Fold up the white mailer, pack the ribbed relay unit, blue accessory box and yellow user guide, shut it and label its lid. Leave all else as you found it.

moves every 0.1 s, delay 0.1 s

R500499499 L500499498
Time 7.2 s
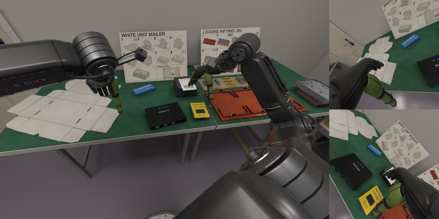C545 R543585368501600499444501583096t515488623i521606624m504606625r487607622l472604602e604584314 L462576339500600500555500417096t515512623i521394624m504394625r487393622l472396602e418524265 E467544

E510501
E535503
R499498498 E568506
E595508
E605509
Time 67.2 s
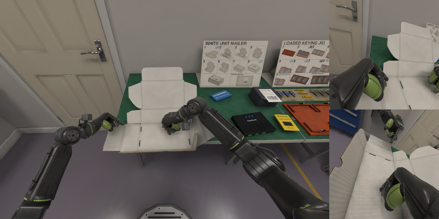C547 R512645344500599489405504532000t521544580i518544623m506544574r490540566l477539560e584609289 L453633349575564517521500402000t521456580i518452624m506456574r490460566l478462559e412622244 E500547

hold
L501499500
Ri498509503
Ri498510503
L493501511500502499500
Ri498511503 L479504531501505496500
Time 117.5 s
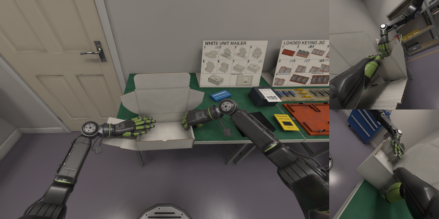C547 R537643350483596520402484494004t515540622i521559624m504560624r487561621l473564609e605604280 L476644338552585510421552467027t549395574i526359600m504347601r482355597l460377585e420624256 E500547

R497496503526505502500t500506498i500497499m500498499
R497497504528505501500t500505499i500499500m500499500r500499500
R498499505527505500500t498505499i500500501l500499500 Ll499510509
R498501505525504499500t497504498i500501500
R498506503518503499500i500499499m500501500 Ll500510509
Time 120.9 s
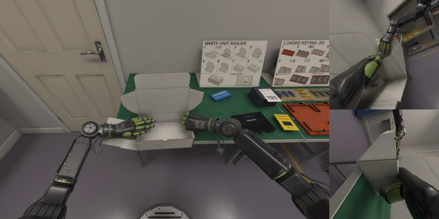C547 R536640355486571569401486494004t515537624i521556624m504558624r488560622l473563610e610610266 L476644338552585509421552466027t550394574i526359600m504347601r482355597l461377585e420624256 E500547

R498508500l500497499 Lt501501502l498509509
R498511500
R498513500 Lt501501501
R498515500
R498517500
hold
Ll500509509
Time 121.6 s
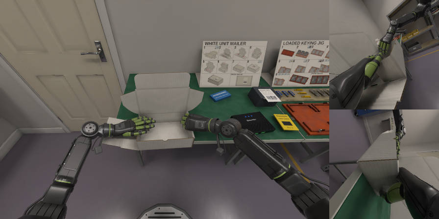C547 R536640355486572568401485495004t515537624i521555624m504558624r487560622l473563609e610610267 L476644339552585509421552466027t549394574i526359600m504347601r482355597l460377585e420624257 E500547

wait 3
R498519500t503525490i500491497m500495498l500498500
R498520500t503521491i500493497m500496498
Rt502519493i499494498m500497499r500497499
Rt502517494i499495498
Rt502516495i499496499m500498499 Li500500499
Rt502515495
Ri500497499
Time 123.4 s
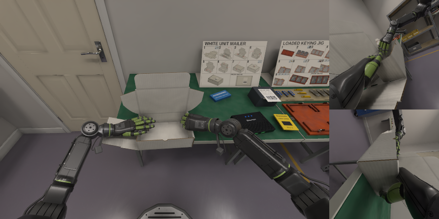C547 R535640355485572568401485495006t515536624i521556624m504558624r487560622l472563609e610610267 L476644339552585509421552466026t549395574i526360601m504347601r482355597l460378586e420624257 E500547

R499520500t501510497r501499500
Ll501507506
Lt504501501l501507507
Rt501509497 L501507501l501507506
Ll501507506
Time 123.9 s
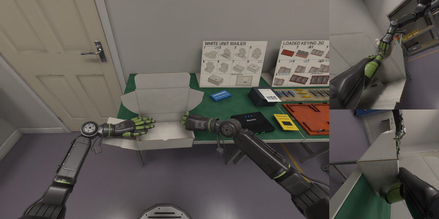C547 R536640355485572568401485495006t515536624i521556624m504558625r488560622l472562609e610610267 L476644338552585509421551466028t553396575i526360601m504347601r482355597l460380587e420624257 E500547

Lt501500500l501506506
Ll501505505
Ll502505505
Lt501500499l502505505
R499517500t501507498i500500499
R499513500i500501500m501500500 Ll501504505
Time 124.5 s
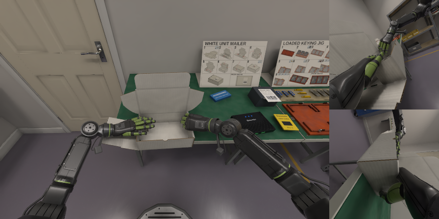C547 R536640355485572568401485495006t515536624i521556624m504558625r488560622l472562609e610610267 L476644338552585509421551466028t556396574i526360601m504347601r482355597l461380587e420624257 E500547

R499508500t501506499 Lt499500500
R499504500 Lt499500500l501504505
R499503500 L500507498l501504504
R499503500t500506498m499500500 Lt499500501
L500506496l500504505
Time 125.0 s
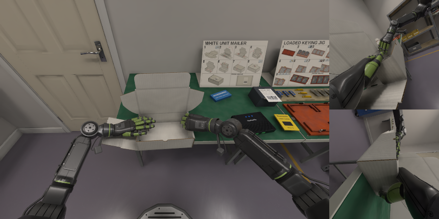C547 R535639354486571569401486494008t516535624i521558625m505559625r488560622l473562609e610610265 L476644337552585509421551466028t555396574i526360601m504347601r482355597l462377585e420624255 E500547

L501506496t499500501
Lt501500500
Rt498505499 Ll500506507
Lt502501500l500507508
Lt502501500
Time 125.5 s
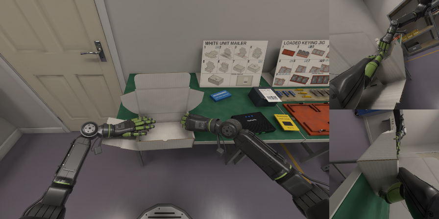C547 R535639354485570570401486494008t516535624i521557624m504559625r488560622l473562609e610610265 L476644337552585509421551465028t555396574i526360601m504347601r482355597l460376584e420624255 E500547

Lt501500500l501507508
R499503499t499502499r500499500l500499500 Ll501508508
R499502498t500499500i500501500r500501500l500501500
Rt500497500i500503500m500503500r500503500l500503500 Lt501501500l501506506
R500501498i500502500 Lt500500501
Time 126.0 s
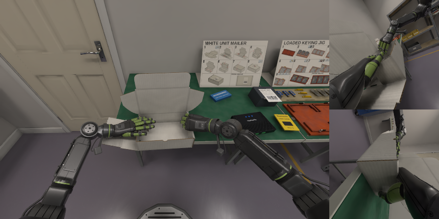C547 R535639354486570570401486494011t516533625i521558624m504560625r488561622l473563610e611610265 L476644337552585509421551466028t556396574i526360601m504347601r482355597l460378586e420624255 E500547

R500501497 L500506497
R500500497t500499500i500501500l500501500
Ri500502501 Lt499500500
Rt499499500 Lt499500500l500505505
hold
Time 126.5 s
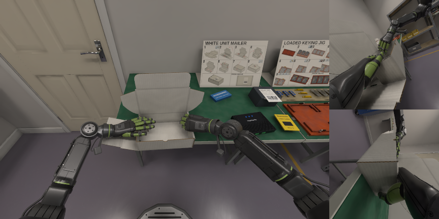C547 R535639353486569571401486494016t515531625i521562625m504562625r488563622l473566610e611610264 L476644337552585508421551465028t554396574i526359601m504347601r482355597l460378585e420624255 E500547

Ri500501500l499500500 Lt501500500
Rt500503500i500497500m500498500r500497500l499497500 Lt502500500
Rt500506500i500495500m500495500r500494500l500495500
R500501500i500495500l500494500 Ll501505506
R500501501t500501500i500494500m500495500r500494499l500494500 Lt501501501
R500501501t500500499i500495500m500495500r500499499l500499500
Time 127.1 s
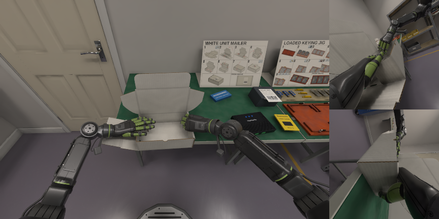C547 R535639354486570571401486494008t515533625i521556626m504558625r488558622l472560610e611610264 L476644337552585508421551465028t556396574i526359601m504347601r482355597l460377585e420624255 E500547

R500502501i500494500m501500500 L500503499495501506500
Rt500508498i500499499m500500499r500499499l500498499 L500500499492503513500
Rt501512497i500498498m500499499r500499500 L500492498490505517500t499499500
Rt501512497i500498498m500498499 L499483497490507518500
Ri500497498 L498475497493506515500t500500499
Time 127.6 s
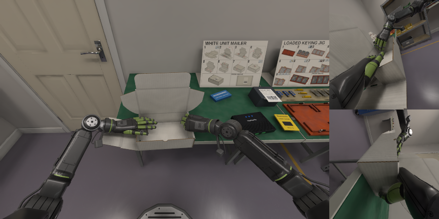C547 R535639354486570570401486494006t515534624i521554625m504556625r488558622l472560609e611610264 L475640336533594496411530467029t557397575i526359601m504347601r482355597l461382590e416619263 E500547

Rr500498499 L498470496496505509500l500497497
L499478496497503505500t499500500l499495495
L500490498l499496495
Rm500498499
hold
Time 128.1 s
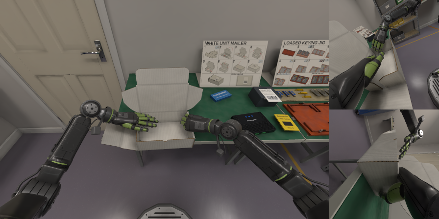C547 R535639354486570570401487494006t515534624i521554625m504556625r487558622l472560609e611610264 L474632334524597491407520470028t555396574i526359601m504347601r482355597l460378586e414615269 E500547

hold
hold
hold
L500498499
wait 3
R500504501
R500507501
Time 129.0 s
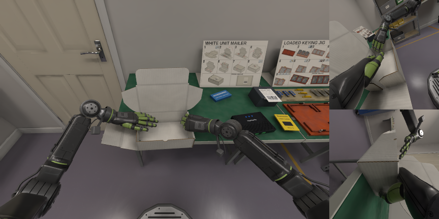C547 R535639354486570570401487494006t515534624i521554625m504556625r487558621l472560609e611610264 L474631334524597491407520470028t555396574i526359600m504347601r482355597l460378585e414615269 E500547

R500510501t501509498i499498500
R500513502t502509498
R501515503t501510498i500497499r500499500
R501517503
R501517503m500499500
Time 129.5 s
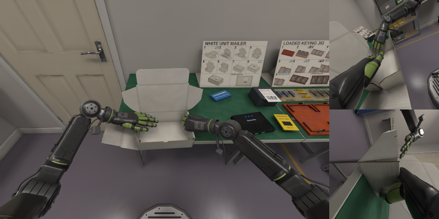C547 R535640355486570570401486495006t513534625i521554625m504556625r487558622l472560609e610610266 L474631335524597491407520470028t555396574i526359600m504347601r482355597l460378585e414615270 E500547

Rt502510497
R501517503
hold
hold
hold
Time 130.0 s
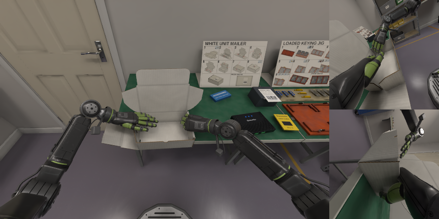C547 R535640355486570570401486495006t513534624i521554625m504556625r487558622l472560609e610610266 L474631335524597491407520470028t555396574i526359600m504347601r482355597l460378585e414615270 E500547

hold
R500513503 L503487491502498497500
R500511503t504514496i499495498m500497499r500498499 L508474481505495493500
R501510503t504521493i499492497m500496498r500497499 L518473478509492489500
Rt504522492i499491497 L527478480512490485500e511521461
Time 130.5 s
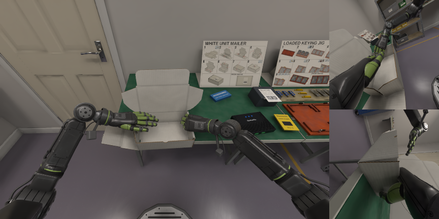C547 R535640354487570570401486495005t513534624i521553625m504556625r487558621l472560609e610610266 L478623328533594501412531465028t555396574i526359600m504347601r482355597l460378585e412618262 E500547

Rm501496498 L531481480514489483500
L531482480514488482500
L531483479514488482500
L528484480513489483500
Ri500491496 L517490489508493490500
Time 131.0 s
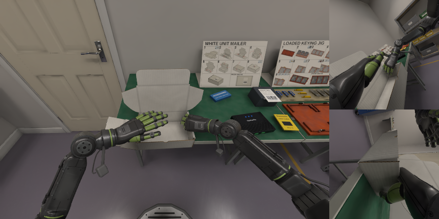C547 R535640355486570570401486495005t513535624i520553625m504556625r487558622l472560609e610610266 L495612318557575534436566461029t555396574i526359600m504347601r482355597l460378585e425629236 E500547

L506497498503498496500
hold
hold
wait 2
L500501503
L500502504
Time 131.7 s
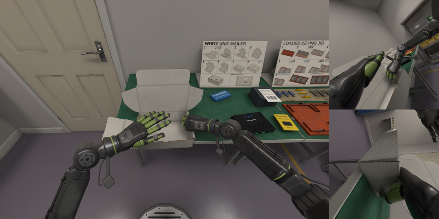C547 R535640355486570570401486495004t513535624i521553625m504556625r487558622l472560609e610610266 L497611317559572537439569462029t555396574i526359600m504347601r482355597l460378585e427629233 E500547

hold
hold
Li501497497
Lt508505503i500500501m500501502
Lt522526516i498511511m500510510r501504504l500500501
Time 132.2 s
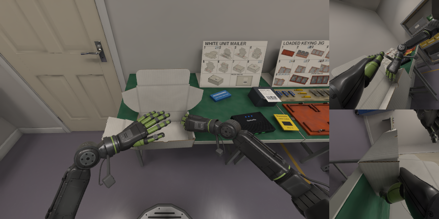C547 R535640355486570570401486495004t513535624i521553625m504556625r487558622l472560609e610610266 L497612317559572537439569462030t557397575i527357598m504347602r482355597l460378585e427629233 E500547

Lt518556535i496522519m500522517r503513513l503504505
Lt488581544i495530520m500537519r504522517l507511512
Lt443589533i497521513m500533512r504524516l509512512
Lt445562514i498515507m500523506l508513511
Lt463532500r501515506l505508506
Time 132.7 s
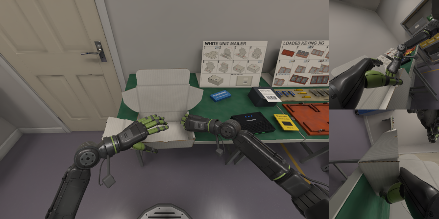C547 R535640355486570570401486495004t513535624i521553625m504556625r487558622l472560609e610610266 L497612317559572537439569462096t529501626i521390623m505390624r487382618l469390599e427629233 E500547

Lt487512497r501511504
Lt495504499l501502501
L504504503t497496501i500506502m499506500r500508501l501505503
L517516508l501504502
L529525512i500507501m500505500r500505500e525507502
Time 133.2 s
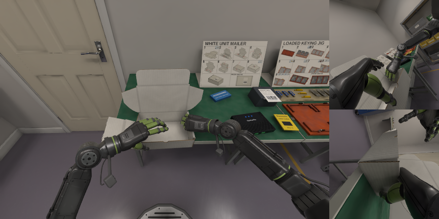C547 R535640355487570570401486495004t513535624i521553625m504556625r487558622l472560609e610610266 L500614319559572537439569462095t515508624i521398625m504398625r488398622l472398604e430630233 E500547

L531523513i500501500m501500500r500504500l500503502e526507505
L526515513t500492501i500503500m500501500e513503511
L518507513t500499500i500499500l500501501e501500515
L510501513t500493501i500504500m500503500l500501500e501500515
L504499512t500501500i501500500m500501500e503501512
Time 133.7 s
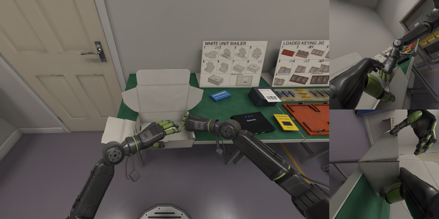C547 R535640355486570570401486495004t513535624i521553625m504556625r487558622l472560609e610610266 L512621325559572537439569462087t515503625i521402626m504400625r488401622l472401605e436632239 E500547

L501499510t500493501i500504501m500502501e502500508
Lt500486501i500506501m500504500e500500504
Lm500504500
L500500503t497503499i500496499m500499500
Lt496508498m500498500
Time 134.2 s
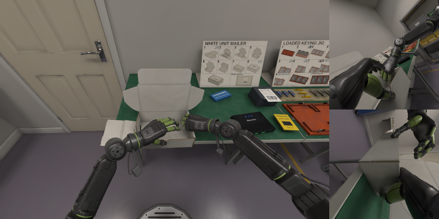C547 R535640355486570570401486494004t513535624i521553625m504556625r487558622l472559609e610610266 L512621327559572536439569462078t518498626i521408627m504404625r488401622l473405607e436632241 E500547

Lt496509498
L499500503t496506499
L498500500t496503499
L495501491t496501499
L489499484
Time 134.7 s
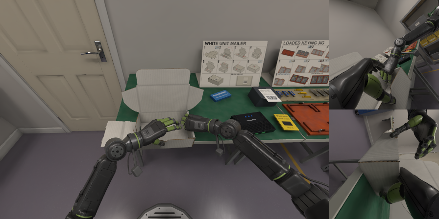C547 R535640355486570570401486495004t513535624i521553625m504556625r487558622l472560609e610610266 L511621325559572537439569462090t514507624i521402626m504402625r488401622l473405607e435632239 E500547

L477491486t500498501
L466483491t502497501
L459479495e468489496
L456481501498503503500e464486505
L456491510496509509500e459480527
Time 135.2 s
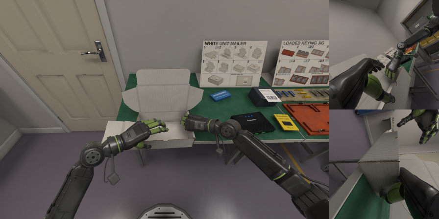C547 R535640355486570570401486495004t513535624i521553625m504556625r487558622l472560609e610610266 L493613320558573536437568463087t515504624i521402626m504402625r488402622l473405607e420627236 E500547

L457499518494514515500e458474543
L458502522493516517500e463471548
L458501521493517517500e471469547
L458502520493517518500
L464501518494514516500
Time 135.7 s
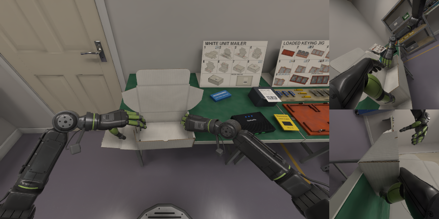C547 R536640355487570570401486495004t513535624i521553625m504556625r487558622l472560609e610610266 L470614328540591511411541479087t515504624i521402626m504402625r488402622l473405607e402611259 E500547

L480501511497508509500
hold
L500500501
hold
Lt502500500i500499499
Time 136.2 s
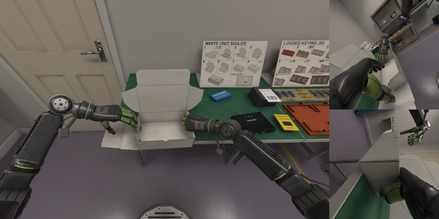C547 R536640355487570570401486495004t513535624i521553625m504556625r487558622l472560609e610610266 L464614330533594506407534485087t515504624i521402626m504402625r488402622l473405607e400607264 E500547

Lt522490501i501489496m500494500r500498500
Lt549460493i503474489m500478497r499488498l498493497
Lt555433475i504466481m500459488r497474492l494485491
Lt530418458i504470479m500456480r496468486l491480486
Lt493428456i503482485m500474485r497474485l490481484
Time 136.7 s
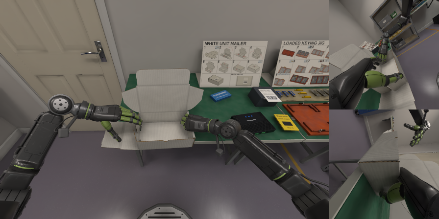C547 R536640355487570570401486495004t513535624i521553625m504556625r487558622l472560609e610610265 L464614330533594506407534484061t578440602i525367607m504361615r485376614l467392600e400607264 E500547

Li502492492m500490491l493485486
Lt487485492i500497497m500495494r499490491l497494494
Lt496503504i495513512m500508506r499497497l499498497
Lt496518512i490544527m499555521r500525514l501513509
Lt485531513i492575526m501596498r504578511l507550515
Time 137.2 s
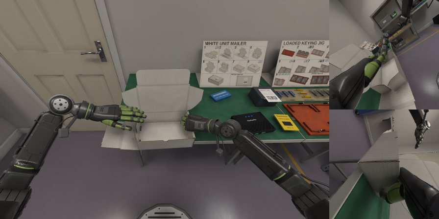C547 R536640355487570570401486495004t513535624i521553625m504556625r487558622l472560609e610610265 L464614330533594506407534484018t559405582i521375614m503368618r483366607l461383592e400608264 E500547

Lt473540505i496576511m502588462r507594473l514576490
Lt468539493i500549499m502547454r506566451l513561464
Lt480526492i501520496l513527461
Lt489513496r501503485l505504477
Lt496503498i501504499m501500494r500500494l502501494
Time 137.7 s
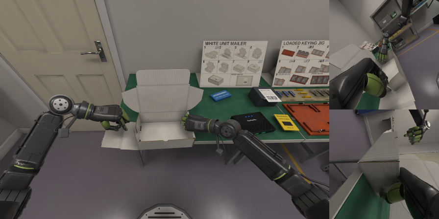C547 R536640355487570570401486495004t513535624i521553625m504556625r487558622l472560609e610610265 L464614330533594506407534484000t524454582i517450625m506457579r490461571l477461564e400608264 E500547

L500507501499501500500t499502499i500501500r500499495l500500496
L499530501499505502500t498501499i500501500
L499546503499507503500r500500499
L504540507500506502500
L511525511500504501500
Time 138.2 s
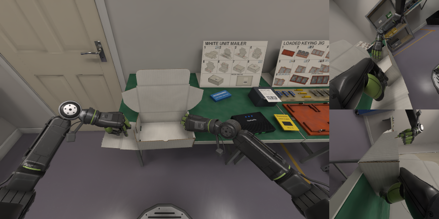C547 R536640355487570570401486495004t513535624i521553625m504556625r487558622l472560609e610610266 L464629331531595503405531492000t522456581i517452624m507456574r490460566l477461560e404611264 E500547

L517511514500502501500
L522503514
L525500510
L527499505
L527499499
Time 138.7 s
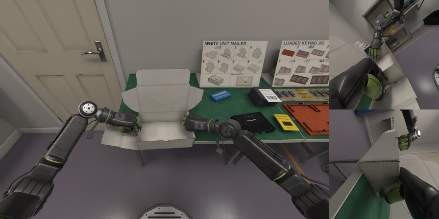C547 R535640355486570570401486495004t513535624i521553625m504556625r487558622l472560609e610610265 L476632336530595502405531493000t521456580i517453624m507456574r490460566l477461560e411613271 E500547

L526500494
L524501488
L519500486
L510500491
hold
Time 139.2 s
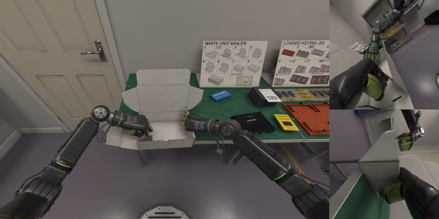C547 R535640355486570570401486495004t513535624i521553625m504556625r487558622l472560609e610610265 L486632331530595502405530493000t521456580i517453624m507456574r490460566l477461560e414615270 E500547

hold
hold
Li499499500
hold
Li499500500
L501500501
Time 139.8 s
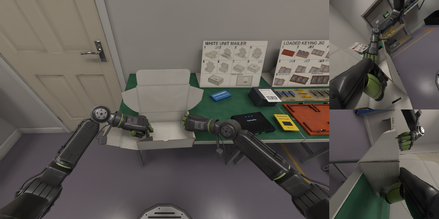C547 R535640355486570570401486495004t513535624i521553625m504556625r487558622l472560609e610610265 L486632331531595502405531493000t521456580i517452624m507456574r490460566l477461560e414616269 E500547

Li500501500
Li500499500
hold
hold
L500500500i499497501
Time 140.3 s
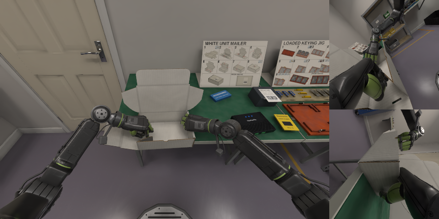C547 R535640355486570570401486495004t513535624i521553625m504556625r487558622l472560609e610610265 L487632331531595502405531493000t521456580i518454624m507456574r490460566l477461560e414616269 E500547

L501500499i499497501
L502500499i499497501
L502500499
L502500499
L498500501
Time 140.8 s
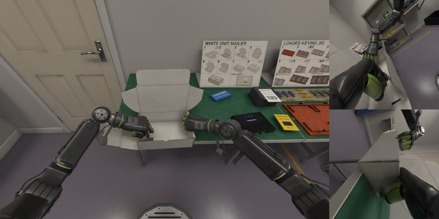C547 R535640355486570570401486494004t513535624i521553625m504556625r487558622l472560609e610610265 L487632330531595502405531493000t521456580i517451625m507456574r490460566l477461560e414616269 E500547

L481500512
L462499522500499500500
L453499516500497500500
L455499505500494499500i500501500
L468499506501485497500
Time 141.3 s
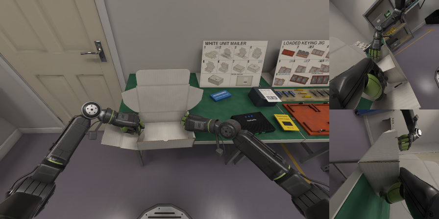C547 R535640355486570570401486494004t513535624i521553625m504556625r487558622l472560609e610610265 L471632335531595503405531490000t521456580i517451625m507456574r490460566l477461560e407612266 E500547

L482498513501477496500i500501500
L490498517502474495500
L494499518503473495500e504512477
L498502519504473494500
L502503519505474492500
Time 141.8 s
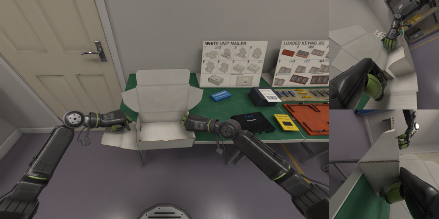C547 R536640355486570570401486495004t513535624i521553625m504556625r487558622l472560609e610610266 L463631343534592521421540453000t521456580i517453624m507456574r490460566l477461560e407617254 E500547

L506504515507475492500
L511504509508477492500
L517502501507484494500
L523501496505491496500
L526500498e528513493
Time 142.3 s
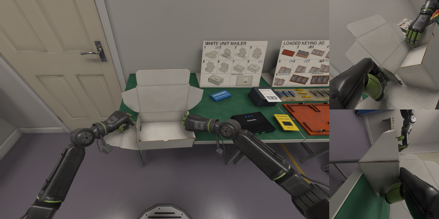C547 R535640355486570570401486495004t513535624i521553625m504556625r487558622l472560609e610610266 L469632348533583546451557434000t521456580i517453624m507456574r490460566l477461560e420626243 E500547

L527500503
L526500508
L524501512
L521502516
L517501519i500498501
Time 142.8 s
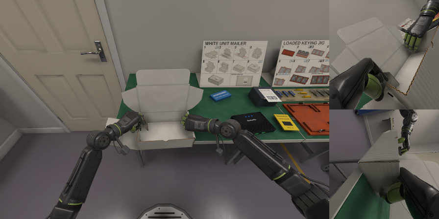C547 R535640355486570570401486494004t513535624i521553625m504556625r487558622l472560609e610610266 L481632351533582546452557434000t521456580i517453624m507456574r490460566l477461560e431630248 E500547

L510501513
hold
Li499497501
L500500501i499498501
hold
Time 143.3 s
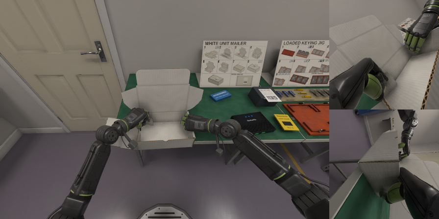C547 R535640355486570570401486495004t513535624i521553625m504556625r487558622l472560609e610610266 L485632355533582546452557434000t521456580i517452625m507456574r490460566l477461560e434630251 E500547

hold
hold
Li500499500
Li499500500
Li500501500
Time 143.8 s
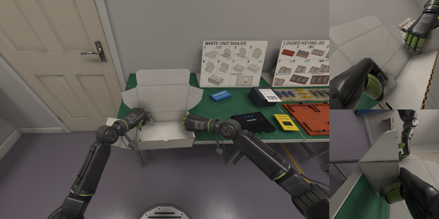C547 R535640355486570570401486495004t513535624i521553625m504556625r487558622l472560609e610610266 L485632355533582546452557434000t521456580i517452624m507456574r490460566l477461560e434630251 E500547

Li500500501
Li500498500
hold
Li499497501
hold
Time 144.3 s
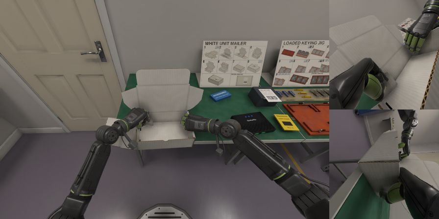C547 R535640355486570570401486495004t513535624i521553625m504556625r487558622l472560609e610610266 L485632355533582546452557434000t521456580i518454624m507456574r490460566l477461560e434630251 E500547

hold
Li499497501
L499500501
L486500492
L468499479i500499500
